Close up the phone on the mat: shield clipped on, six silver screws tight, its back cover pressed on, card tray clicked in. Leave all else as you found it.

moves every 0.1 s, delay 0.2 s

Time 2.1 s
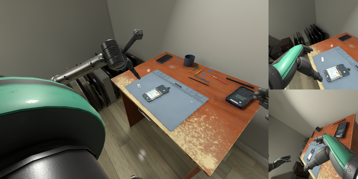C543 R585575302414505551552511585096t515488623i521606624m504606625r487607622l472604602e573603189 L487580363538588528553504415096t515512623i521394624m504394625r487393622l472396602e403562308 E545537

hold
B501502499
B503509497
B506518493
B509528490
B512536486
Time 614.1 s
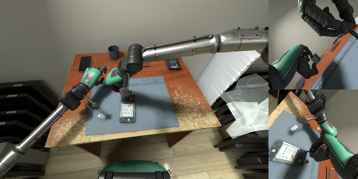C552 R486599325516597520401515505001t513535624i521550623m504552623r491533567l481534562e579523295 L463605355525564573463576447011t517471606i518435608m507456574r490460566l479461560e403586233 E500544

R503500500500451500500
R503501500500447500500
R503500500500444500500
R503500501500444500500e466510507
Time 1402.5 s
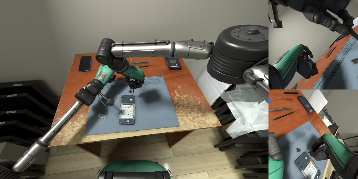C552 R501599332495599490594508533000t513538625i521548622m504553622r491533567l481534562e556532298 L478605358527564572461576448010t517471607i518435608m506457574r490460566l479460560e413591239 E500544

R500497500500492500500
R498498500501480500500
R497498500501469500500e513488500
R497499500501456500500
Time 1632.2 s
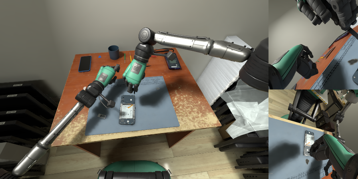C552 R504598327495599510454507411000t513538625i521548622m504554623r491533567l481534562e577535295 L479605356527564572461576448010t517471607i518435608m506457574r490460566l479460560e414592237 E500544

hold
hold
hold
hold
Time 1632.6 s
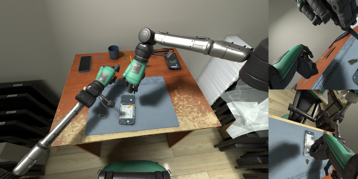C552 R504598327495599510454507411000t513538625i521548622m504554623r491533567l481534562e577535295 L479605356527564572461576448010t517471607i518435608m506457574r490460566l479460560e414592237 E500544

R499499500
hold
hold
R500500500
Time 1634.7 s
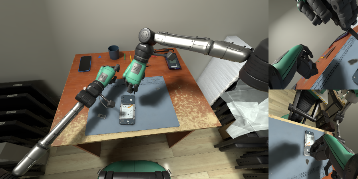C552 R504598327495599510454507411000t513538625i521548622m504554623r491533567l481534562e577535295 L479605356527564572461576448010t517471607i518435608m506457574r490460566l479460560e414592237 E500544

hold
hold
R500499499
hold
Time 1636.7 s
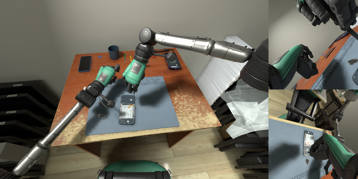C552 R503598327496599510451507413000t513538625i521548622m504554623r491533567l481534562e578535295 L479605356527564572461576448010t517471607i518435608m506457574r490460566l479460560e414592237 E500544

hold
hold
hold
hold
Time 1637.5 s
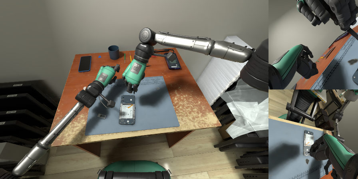C552 R503598327496599510451507413000t513538625i521548622m504554623r491533567l481534562e578535295 L479605356527564572461576448010t517471607i518435608m506457574r490460566l479460560e414592237 E500544

hold
hold
hold
hold
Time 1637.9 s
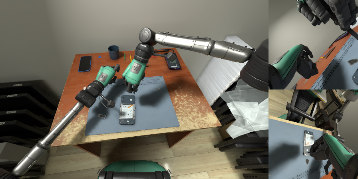C552 R503598327496599510451507413000t513538625i521548622m504554623r491533567l481534562e578535295 L479605356527564572461576448010t517471607i518435608m506457574r490460566l479460560e414592237 E500544

hold
hold
hold
hold
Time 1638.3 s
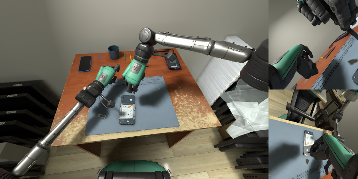C552 R503598327496599510451507413000t513538625i521548622m504554623r491533567l481534562e578535295 L479605356527564572461576448010t517471607i518435608m506457574r490460566l479460560e414592237 E500544

hold
hold
hold
hold
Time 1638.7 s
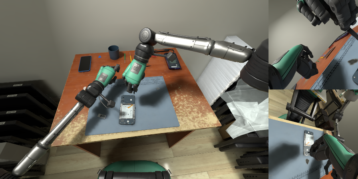C552 R503598327496599510451507413000t513538625i521548622m504554623r491533567l481534562e578535295 L479605356527564572461576448010t517471607i518435608m506457574r490460566l479460560e414592237 E500544

hold
hold
hold
hold
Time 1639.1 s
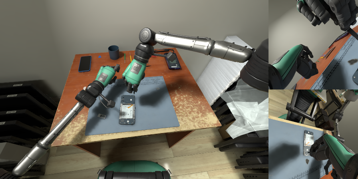C552 R503598327496599510451507413000t513538625i521548622m504554623r491533567l481534562e578535295 L479605356527564572461576448010t517471607i518435608m506457574r490460566l479460560e414592237 E500544

hold
hold
hold
hold
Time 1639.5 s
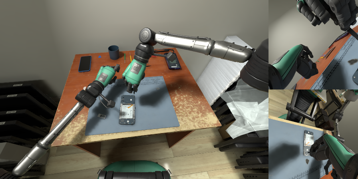C552 R503598327496599510451507413000t513538625i521548622m504554623r491533567l481534562e578535295 L479605356527564572461576448010t517471607i518435608m506457574r490460566l479460560e414592237 E500544

R500499500500502500500
R500499500500504500500
hold
hold
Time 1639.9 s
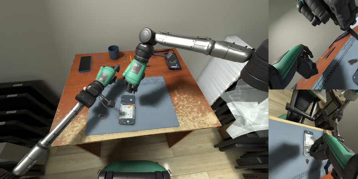C552 R503598327496599511448507415000t513538625i521548622m504554623r491533567l481534562e579535295 L479605356527564572461576448010t517471607i518435608m506457574r490460566l479460560e414592237 E500544

hold
hold
hold
hold
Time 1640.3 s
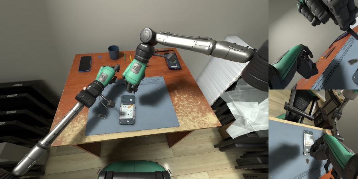C552 R503598327496599511448507415000t513538625i521548622m504554623r491533567l481534562e579535295 L479605357527564572461576448010t517471607i518435608m506457574r490460566l479460560e414592237 E500544

hold
hold
hold
hold
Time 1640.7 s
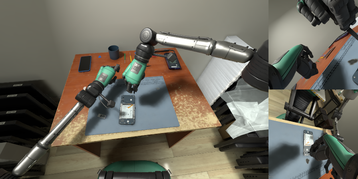C552 R503598327496599511448507415000t513538625i521548622m504554623r491533567l481534562e579535295 L479605356527564572461576448010t517471607i518435608m506457574r490460566l479460560e414592237 E500544

hold
hold
hold
hold
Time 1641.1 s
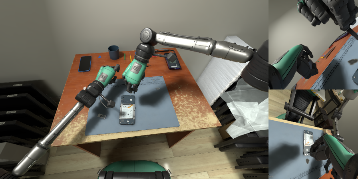C552 R503598327496599511448507415000t513538625i521548622m504554623r491533567l481534562e579535295 L479605356527564572461576448010t517471607i518435608m506457574r490460566l479460560e414592237 E500544

hold
hold
hold
hold
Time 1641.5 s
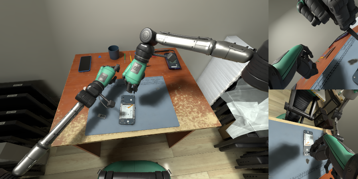C552 R503598327496599511448507415000t513538625i521548622m504554623r491533567l481534562e579535295 L479605356527564572461576448010t517471607i518435608m506457574r490460566l479460560e414592237 E500544

hold
hold
hold
hold
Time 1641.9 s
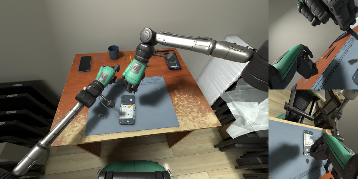C552 R503598327496599511448507415000t513538625i521548622m504554623r491533567l481534562e579535295 L479605356527564572461576448010t517471607i518435608m506457574r490460566l479460560e414592237 E500544

hold
hold
hold
hold
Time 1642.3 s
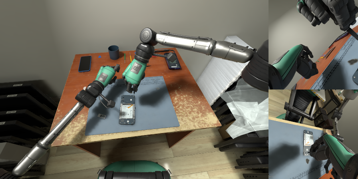C552 R503598327496599511448507415000t513538625i521548622m504554623r491533567l481534562e579535295 L479605356527564572461576448010t517471607i518435608m506457574r490460566l479460560e414592237 E500544

hold
hold
hold
hold
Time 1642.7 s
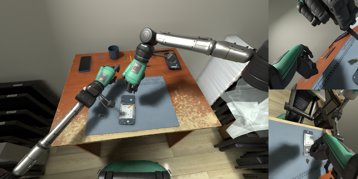C552 R503598327496599511448507415000t513538625i521548622m504554623r491533567l481534562e579535295 L479605356527564572461576448010t517471607i518435608m506457574r490460566l479460560e414592237 E500544

hold
hold
hold
hold
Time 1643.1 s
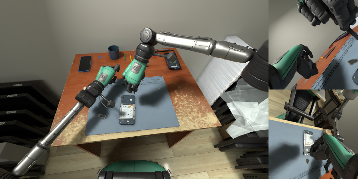C552 R503598327496599511448507415000t513538625i521548622m504554623r491533567l481534562e579535295 L479605356527564572461576448010t517471607i518435608m506457574r490460566l479460560e414592237 E500544

hold
hold
hold
hold
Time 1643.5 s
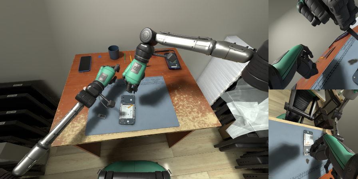C552 R503598327496599511448507415000t513538625i521548622m504554623r491533567l481534562e579535295 L479605356527564572461576448010t517471607i518435608m506457574r490460566l479460560e414592237 E500544

R500500500500502500500
R500500499500504500500
hold
hold
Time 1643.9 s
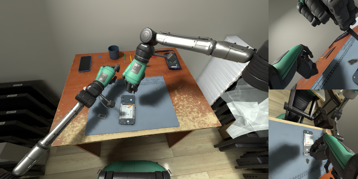C552 R503598327496599511446507416000t513538625i521548622m504554623r491533567l481534562e579535294 L479605357527564572461576448010t517471607i518435608m506457574r490460566l479460560e414592237 E500544

hold
hold
hold
hold
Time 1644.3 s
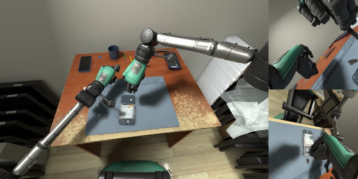C552 R503598326496599511445507417000t513538625i521548622m504554623r491533567l481534562e580535294 L479605357527564572461576448010t517471607i518435608m506457574r490460566l479460560e414592237 E500544

hold
hold
hold
hold
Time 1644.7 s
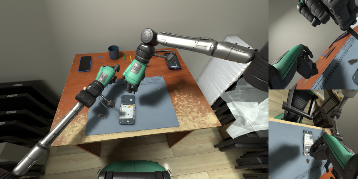C552 R503598326496599511445507417000t513538625i521548622m504554623r491533567l481534562e580535294 L479605356527564572461576448010t517471607i518435608m506457574r490460566l479460560e414592237 E500544

hold
hold
hold
hold
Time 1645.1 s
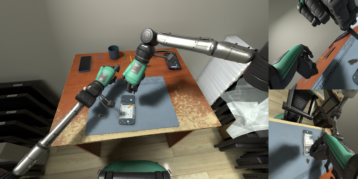C552 R503598326496599511445507417000t513538625i521548622m504554623r491533567l481534562e580535294 L479605356527564572461576448010t517471607i518435608m506457574r490460566l479460560e414592237 E500544

hold
hold
hold
R500500500
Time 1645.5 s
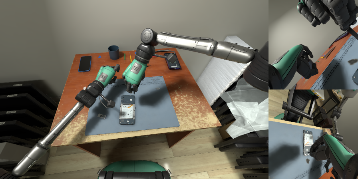C552 R503598326496599511445507417000t513538625i521548622m504554623r491533567l481534562e580535294 L479605356527564572461576448010t517471607i518435608m506457574r490460566l479460560e414592237 E500544

hold
hold
hold
hold
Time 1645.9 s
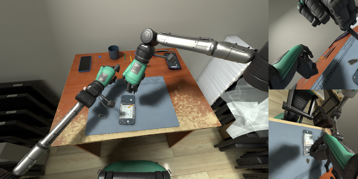C552 R503598327496599511445507417000t513538625i521548622m504554623r491533567l481534562e580535294 L479605356527564572461576448010t517471607i518435608m506457574r490460566l479460560e414592237 E500544

hold
hold
hold
hold
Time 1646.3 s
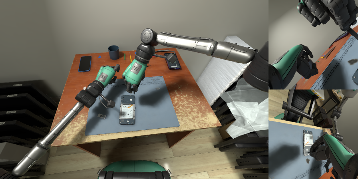C552 R503598326496599511445507417000t513538625i521548622m504554623r491533567l481534562e580535294 L479605356527564572461576448010t517471607i518435608m506457574r490460566l479460560e414592237 E500544

hold
hold
hold
hold
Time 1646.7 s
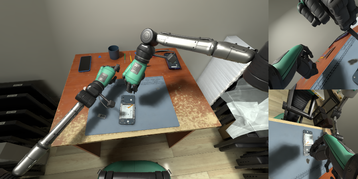C552 R503598326496599511445507417000t513538625i521548622m504554623r491533567l481534562e580535294 L479605356527564572461576448010t517471607i518435608m506457574r490460566l479460560e414592237 E500544

hold
hold
hold
hold
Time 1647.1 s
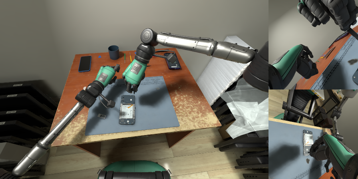C552 R503598326496599511445507417000t513538625i521548622m504554623r491533567l481534562e580535294 L479605356527564572461576448010t517471607i518435608m506457574r490460566l479460560e414592237 E500544

hold
hold
hold
hold
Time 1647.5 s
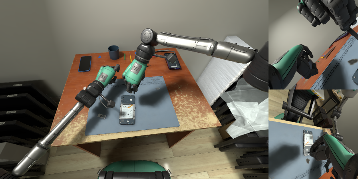C552 R503598326496599511445507417000t513538625i521548622m504554623r491533567l481534562e580535294 L479605356527564572461576448010t517471607i518435608m506457574r490460566l479460560e414592237 E500544

hold
hold
hold
hold
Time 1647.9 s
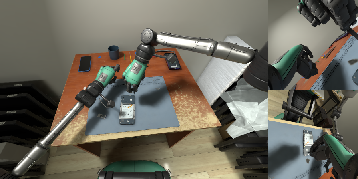C552 R503598326496599511445507417000t513538625i521548622m504554623r491533567l481534562e580535294 L479605356527564572461576448010t517471607i518435608m506457574r490460566l479460560e414592237 E500544

hold
hold
hold
hold
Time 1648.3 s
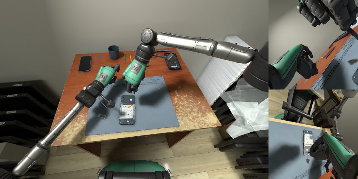C552 R503598326496599511445507417000t513538625i521548622m504554623r491533567l481534562e580535294 L479605356527564572461576448010t517471607i518435608m506457574r490460566l479460560e414592237 E500544

hold
hold
hold
hold
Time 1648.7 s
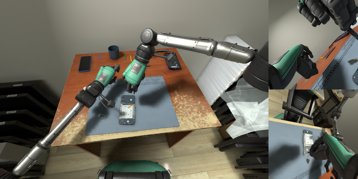C552 R503598326496599511445507417000t513538625i521548622m504554623r491533567l481534562e580535294 L479605356527564572461576448010t517471607i518435608m506457574r490460566l479460560e414592237 E500544

hold
hold
hold
hold
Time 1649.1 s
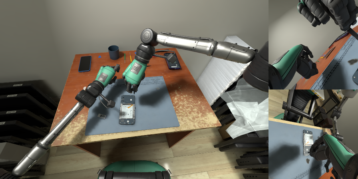C552 R503598326496599511445507417000t513538625i521548622m504554623r491533567l481534562e580535294 L479605356527564572461576448010t517471607i518435608m506457574r490460566l479460560e414592237 E500544

hold
hold
hold
hold
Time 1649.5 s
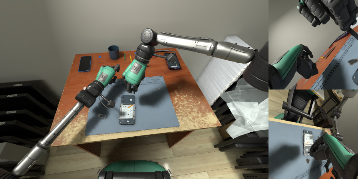C552 R503598326496599511445507417000t513538625i521548622m504554623r491533567l481534562e580535294 L479605356527564572461576448010t517471607i518435608m506457574r490460566l479460560e414592237 E500544

hold
hold
hold
hold
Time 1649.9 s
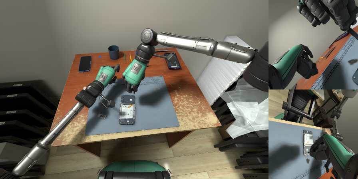C552 R503598326496599511445507417000t513538625i521548622m504554623r491533567l481534562e580535294 L479605356527564572461576448010t517471607i518435608m506457574r490460566l479460560e414592237 E500544

hold
hold
hold
hold
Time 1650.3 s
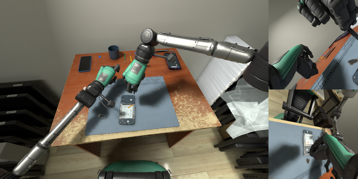C552 R503598326496599511445507417000t513538625i521548622m504554623r491533567l481534562e580535294 L479605356527564572461576448010t517471607i518435608m506457574r490460566l479460560e414592237 E500544

hold
hold
hold
hold
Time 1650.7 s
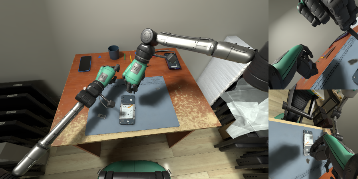C552 R503598326496599511445507417000t513538625i521548622m504554623r491533567l481534562e580535294 L479605356527564572461576448010t517471607i518435608m506457574r490460566l479460560e414592237 E500544

hold
hold
hold
hold
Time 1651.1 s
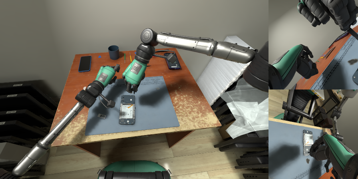C552 R503598326496599511445507417000t513538625i521548622m504554623r491533567l481534562e580535294 L479605356527564572461576448010t517471607i518435608m506457574r490460566l479460560e414592237 E500544

hold
hold
hold
hold
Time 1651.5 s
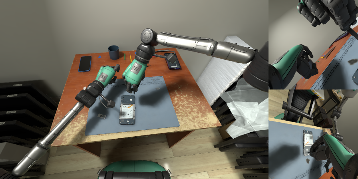C552 R503598326496599511445507417000t513538625i521548622m504554623r491533567l481534562e580535294 L479605356527564572461576448010t517471607i518435608m506457574r490460566l479460560e414592237 E500544

hold
hold
hold
hold
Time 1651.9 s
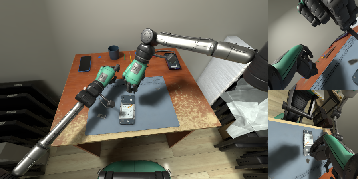C552 R503598326496599511445507417000t513538625i521548622m504554623r491533567l481534562e580535294 L479605356527564572461576448010t517471607i518435608m506457574r490460566l479460560e414592237 E500544

hold
R500500500
hold
R500501500
